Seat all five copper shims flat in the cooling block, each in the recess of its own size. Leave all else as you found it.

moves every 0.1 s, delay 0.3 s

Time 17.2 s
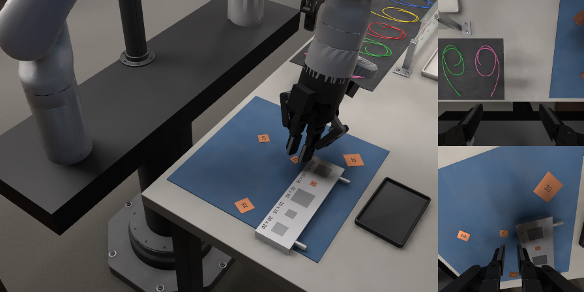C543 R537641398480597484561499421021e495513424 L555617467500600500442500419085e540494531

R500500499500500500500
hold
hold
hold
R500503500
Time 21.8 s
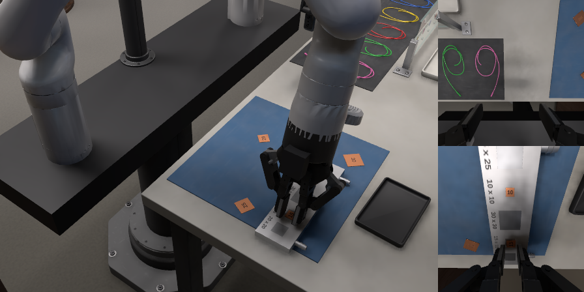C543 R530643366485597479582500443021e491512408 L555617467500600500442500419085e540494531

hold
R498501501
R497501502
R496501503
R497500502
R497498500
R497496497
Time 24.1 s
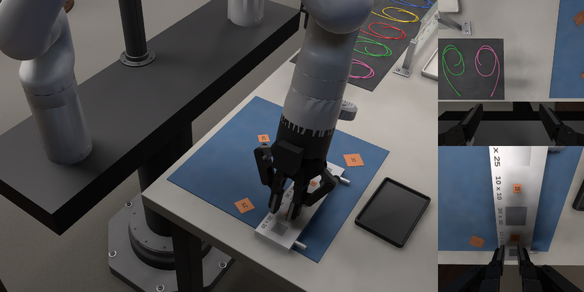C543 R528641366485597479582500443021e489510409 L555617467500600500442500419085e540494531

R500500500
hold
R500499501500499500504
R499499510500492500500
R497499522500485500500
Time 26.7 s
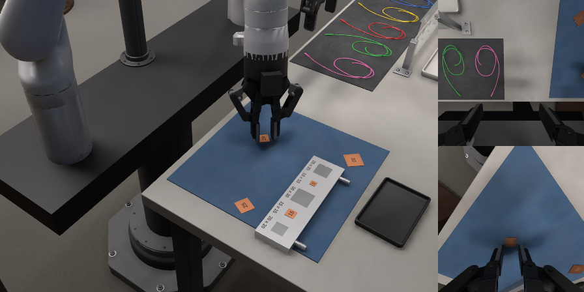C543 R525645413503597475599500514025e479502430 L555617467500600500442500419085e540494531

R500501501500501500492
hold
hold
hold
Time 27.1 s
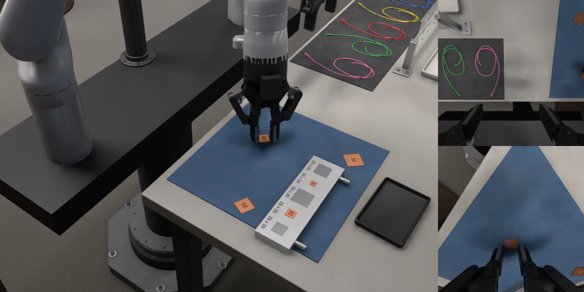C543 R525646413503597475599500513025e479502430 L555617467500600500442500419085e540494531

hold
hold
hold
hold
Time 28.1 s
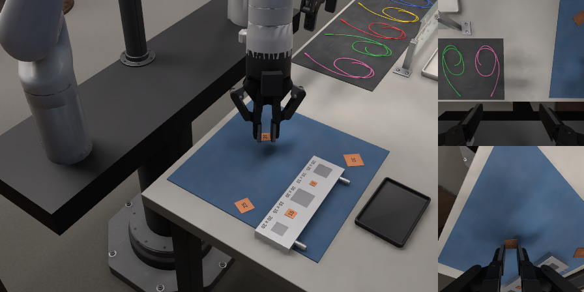C543 R525640407500597474600500500019e476501428 L555617467500600500442500419085e540494531

R500497453500515501500
R500499453500516500500
R500503452500516500500
R501505454500515500500
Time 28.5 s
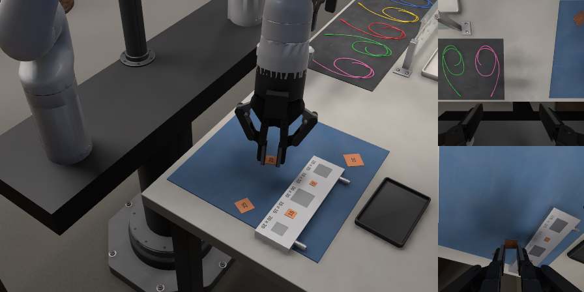C543 R525636389495597475598500480019e477501419 L555617467500600500442500419085e540494531

R500508459499515500500
R500509467499515500500
R500510479500511500500
R500509489500506500500
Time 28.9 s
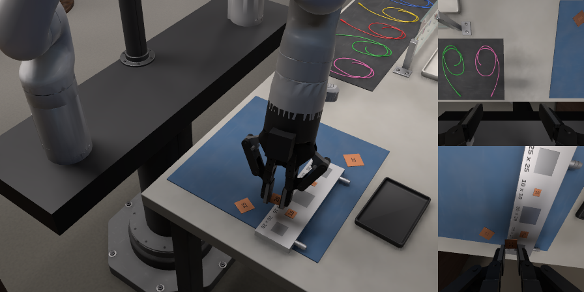C543 R525638366488597477589500454019e482505410 L555617467500600500442500419085e540494531

R500508496
R501506499
R500503500
hold
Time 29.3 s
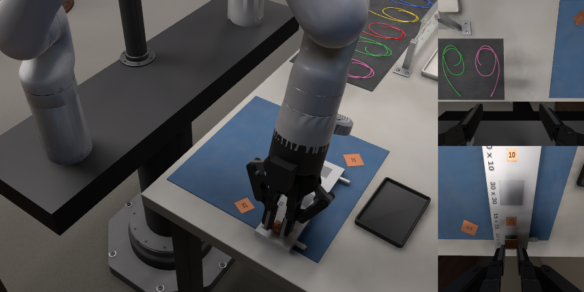C543 R525641359485597479582501442019e488510405 L555617467500600500442500419085e540494531

hold
R500501501500500500507
hold
hold
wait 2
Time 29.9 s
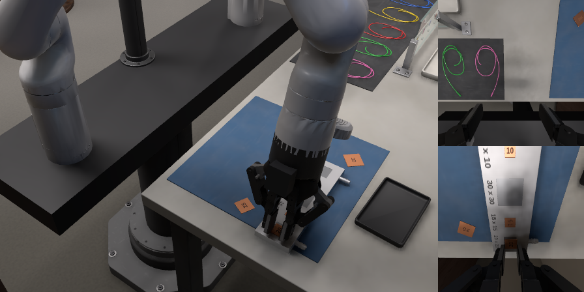C543 R525643358485597479582500442019e489511405 L555617467500600500442500419085e540494531

hold
hold
hold
R498500501
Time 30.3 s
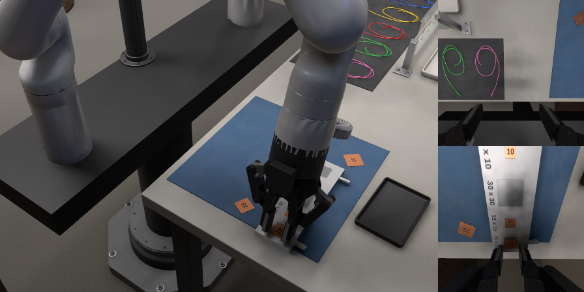C543 R525643358485597479582500442026e489511405 L555617467500600500442500419085e540494531

R497500502
R497500502
R498500500
R497498498
R495496497
R491497497
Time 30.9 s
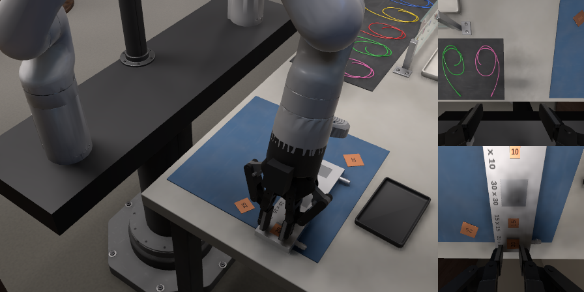C543 R524643359485597479582500442026e489510405 L555617467500600500442500419085e540494531

R487499500
R489502500
R497503500
R501504502
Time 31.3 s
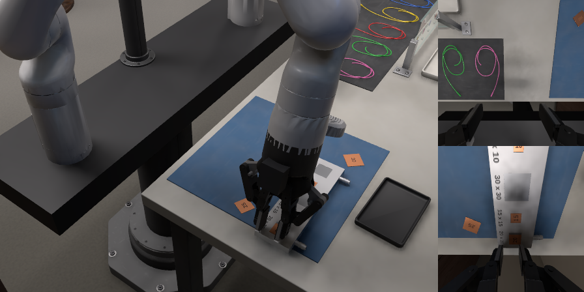C543 R522642358485597479582500442026e487509405 L555617467500600500442500419085e540494531

R503502504
R504500505
hold
R502500501
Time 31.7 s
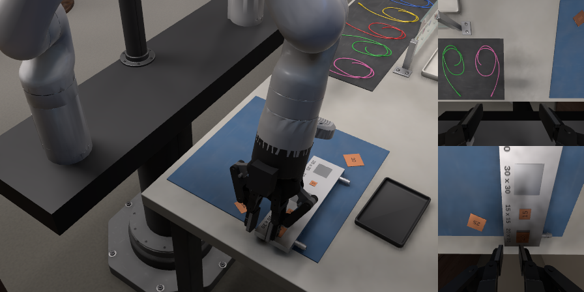C543 R519643358485597479582500442026e486509405 L555617467500600500442500419085e540494531

R503500499
R505496496
R506492495
R510492499
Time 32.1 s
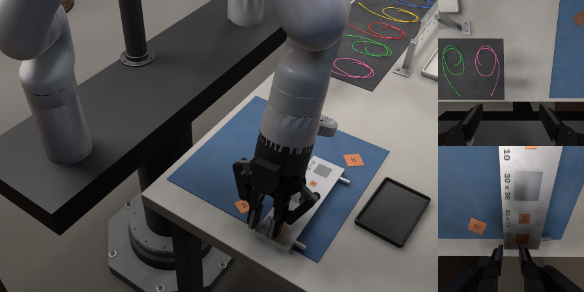C543 R520643360485597479582500442026e487509406 L555617467500600500442500419085e540494531

R513494505
R509498506
hold
hold
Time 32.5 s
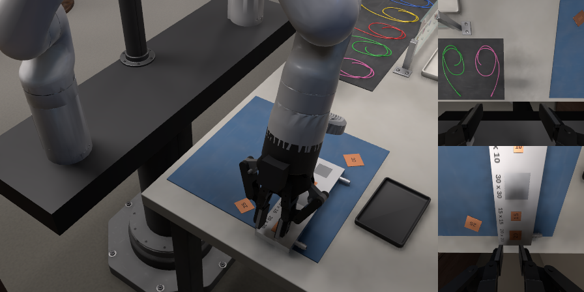C543 R523640358485597479582500442026e487509405 L555617467500600500442500419085e540494531

hold
R495500506500508500504
R488500513500516500500
R482498521500519500500e493494509
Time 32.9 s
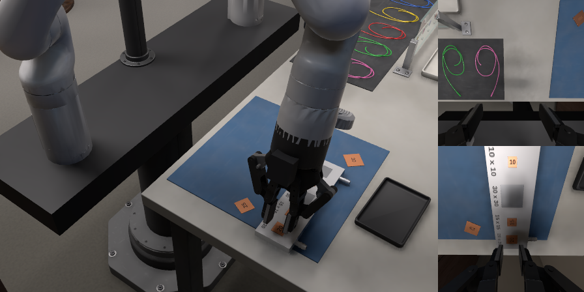C543 R525640360485597479582500442026e488509406 L555617467500600500442500419085e540494531

R477497524500519500500
R478499525500518500500
R481504520500517500500
R488511513500513500500
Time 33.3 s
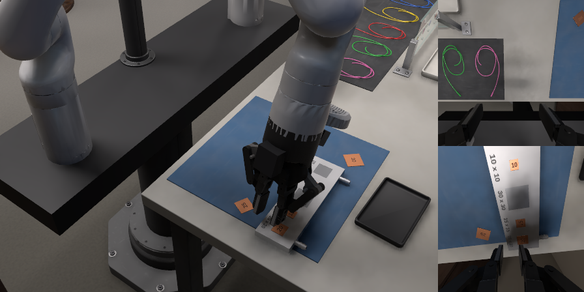C543 R522640364482597481572500430026e487508409 L555617467500600500442500419085e540494531

R494515507501507501500
R497511503501503501500
hold
hold
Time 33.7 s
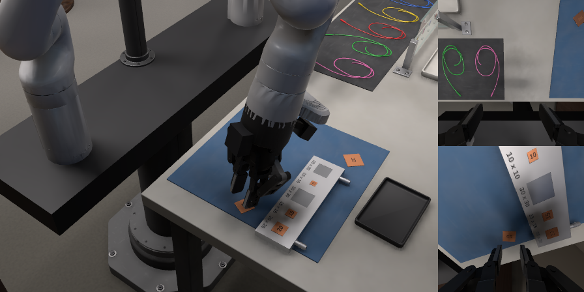C543 R513641374478597487549499413030e485506413 L555617467500600500442500419085e540494531

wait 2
R500501499
R500502498500501500500
R499503498
R500503498500501500500
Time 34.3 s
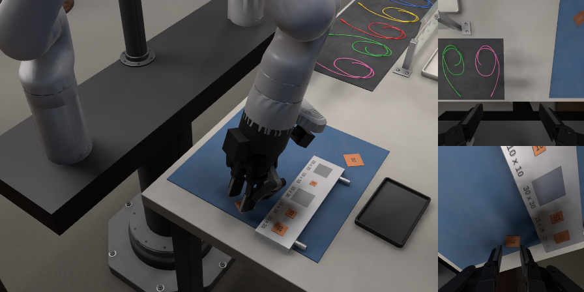C543 R512644374477597488547500412030e487508412 L555617467500600500442500419085e540494531

R500504499
R500504500
hold
R500501500
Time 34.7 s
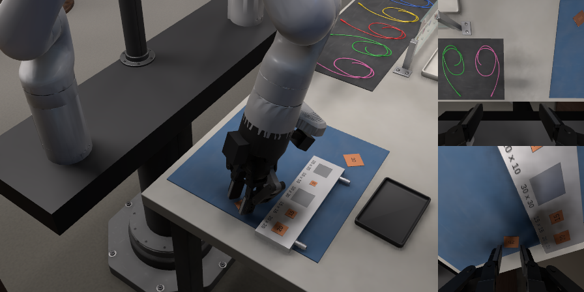C543 R512645374477597488546500411030e488508412 L555617467500600500442500419085e540494531

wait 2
R500501500500500500492
hold
R500501500500500500491
hold
R500501501500500500495
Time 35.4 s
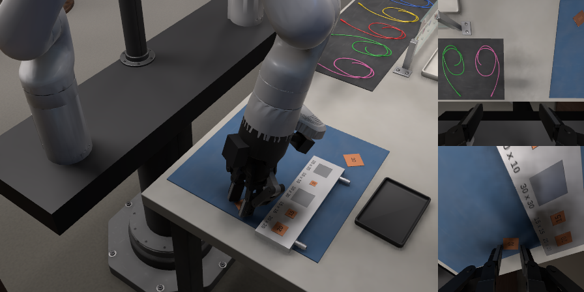C543 R512646374477597488545500411030e488509412 L555617467500600500442500419085e540494531

hold
hold
R500501500500500500497
R500501500500500500509
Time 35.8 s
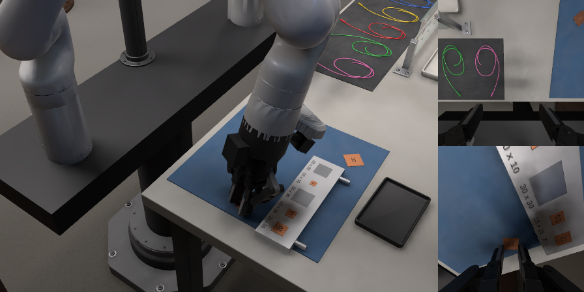C543 R512646374477597488545500411023e488509412 L555617467500600500442500419085e540494531

hold
hold
hold
hold
hold
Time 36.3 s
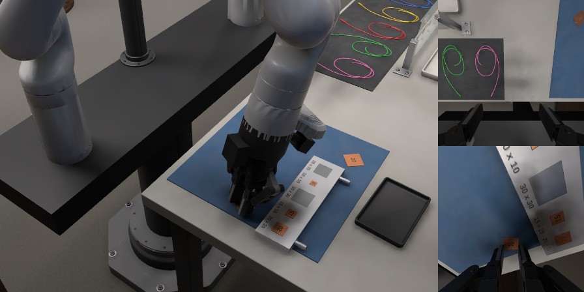C543 R512646374477597488545500411024e488509412 L555617467500600500442500419085e540494531

hold
R502489501500497500500
R506478503500495500500
R520477509500491500500
R531488515500487501500
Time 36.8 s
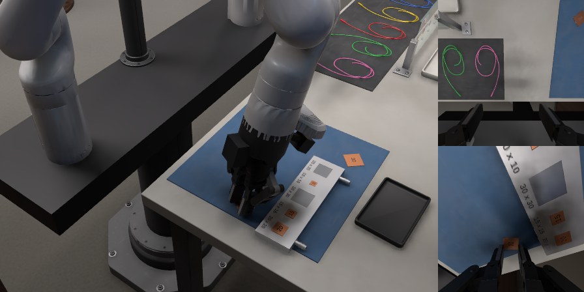C543 R512646374477597488546500411024e488509412 L555617467500600500442500419085e540494531

R539494519500486501500
R539497519500486500500
R539500518500486500500
R538503518500486500500
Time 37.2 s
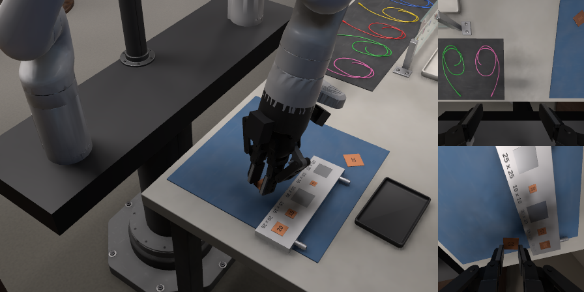C543 R520638377479597486557500418024e486507415 L555617467500600500442500419085e540494531

R535506516500486500500
R528508514500487499500
R518510508500490499500
R510509504500494499500
